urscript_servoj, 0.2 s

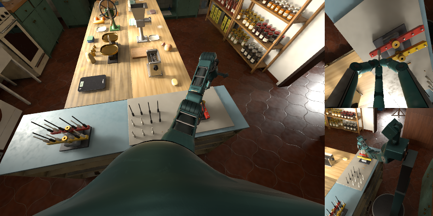R joints 29 52 62 -16 -78 -156, 599 -321 192, 0 0 -100, -58 81 0, 4, tips 0 -9 152, 10 6 153, -9 5 153. Torso joints 753. Base. Camera 100 -8 774, 53 -5 -85, -10 -100 0
servoj([0.5034, 0.9136, 1.0849, -0.2861, -1.3582, -2.7305])
rq_move(248)
set_thumb([0.000, -0.009, 0.152])
set_index([0.010, 0.006, 0.153])
set_middle([-0.009, 0.005, 0.153])
set_torso([0.753])
set_base([0.000, 0.000, 0.0000])

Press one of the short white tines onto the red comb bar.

servoj([0.4973, 0.9587, 1.1348, -0.2846, -1.4506, -2.7529])
rq_move(241)
set_thumb([0.000, -0.013, 0.152])
set_index([0.013, 0.007, 0.153])
set_middle([-0.013, 0.007, 0.153])
set_base([0.000, 0.000, 0.0005])
